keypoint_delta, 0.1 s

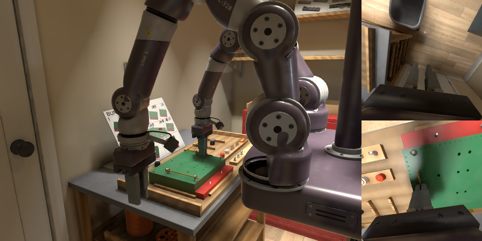R 84 406 1060, 0 100 0, -54 0 -84, 3. L -107 316 553, 0 100 0, -44 0 -90, 20. Base. Camera 494, -1 24 97, 100 3 0

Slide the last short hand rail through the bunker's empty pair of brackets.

R503500498497500496502500504 L500500500501500500501500500 B500500500
